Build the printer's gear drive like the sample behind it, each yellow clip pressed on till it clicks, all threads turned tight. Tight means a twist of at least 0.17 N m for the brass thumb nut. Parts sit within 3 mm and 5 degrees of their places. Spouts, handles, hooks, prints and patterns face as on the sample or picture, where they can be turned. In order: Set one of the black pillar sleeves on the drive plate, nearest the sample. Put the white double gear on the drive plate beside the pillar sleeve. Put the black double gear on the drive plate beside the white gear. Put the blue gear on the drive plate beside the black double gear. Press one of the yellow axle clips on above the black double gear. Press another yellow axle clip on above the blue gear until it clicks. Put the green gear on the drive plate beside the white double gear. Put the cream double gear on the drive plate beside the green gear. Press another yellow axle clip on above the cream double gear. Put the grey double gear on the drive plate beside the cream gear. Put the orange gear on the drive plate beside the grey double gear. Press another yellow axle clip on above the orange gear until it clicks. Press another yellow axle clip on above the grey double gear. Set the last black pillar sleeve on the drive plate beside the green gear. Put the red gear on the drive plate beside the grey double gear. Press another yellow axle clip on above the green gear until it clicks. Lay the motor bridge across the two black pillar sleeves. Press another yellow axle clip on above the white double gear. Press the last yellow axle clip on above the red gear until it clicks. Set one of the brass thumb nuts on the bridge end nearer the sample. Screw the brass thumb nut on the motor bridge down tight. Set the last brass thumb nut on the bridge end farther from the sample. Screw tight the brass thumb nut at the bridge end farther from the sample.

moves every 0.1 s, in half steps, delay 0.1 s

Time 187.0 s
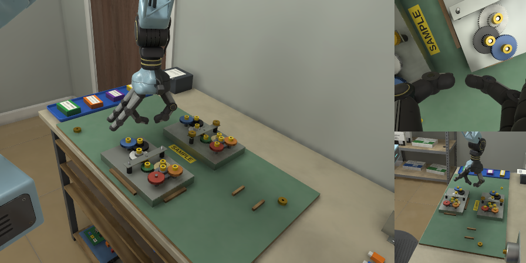C533 R472623454504599489406500467016t500479658i530620661m500518661r470621661e483468386

R520514607502512499500i500504496
R520514607502512499500r500503497
R521516606502512499500
R519516605502512499500
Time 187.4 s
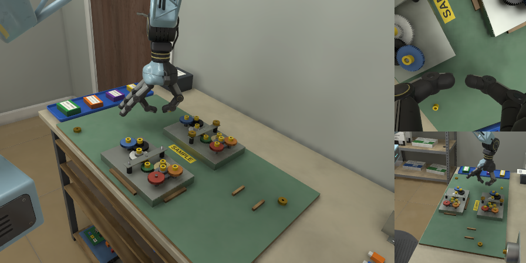C533 R477626476503599488403500475016t500479658i530624657m500518660r470624657e482482397

R518518603502512499500
R519522598502510499500
R519526591503510498500
R515530574503508498500
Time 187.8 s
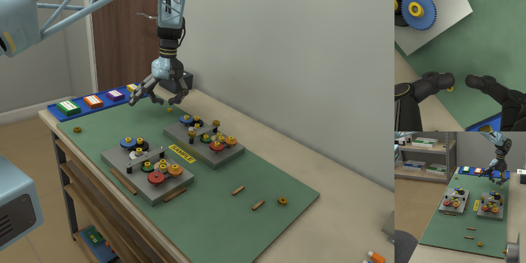C533 R481630498501599488401499484016t500479658i530625657m500518660r470625657e479499409

R509534554502506499500
R506532527
R504526509
R501514502
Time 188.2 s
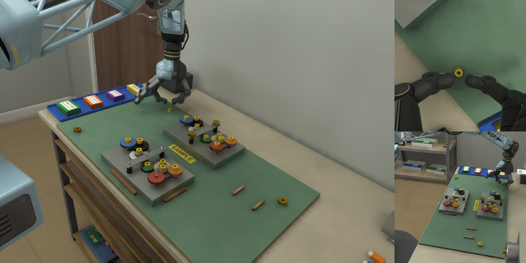C533 R483636510501599488401499488016t500479658i530625657m500518660r470625657e474513416

R500508500
hold
hold
hold
